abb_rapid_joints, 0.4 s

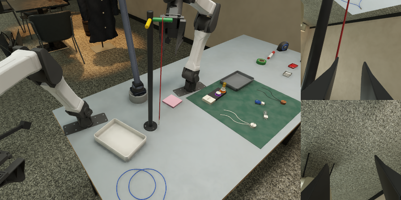R joints -42 22 67 79 87 -5, 339 -544 163, 18 -9 -98, 59 80 4, 75. L joints 71 -16 78 63 119 21, 224 36 357, 69 -51 -51, 59 81 -2, 40. Camera 783 -333 673, -69 36 -63, 46 89 0
T_ROB_R: MoveAbsJ [-42.1,22.4,67.2,79.1,86.7,-5.1], vmax, fine, tool0;
T_ROB_R: g_MoveTo 75.0;
T_ROB_L: MoveAbsJ [71.1,-15.6,78.4,62.7,119.1,20.8], vmax, fine, tool0;
T_ROB_L: g_MoveTo 40.0;

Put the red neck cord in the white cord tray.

T_ROB_L: MoveAbsJ [71.7,-12.0,75.3,53.2,120.2,15.2], vmax, fine, tool0;
T_ROB_L: g_MoveTo 40.5;
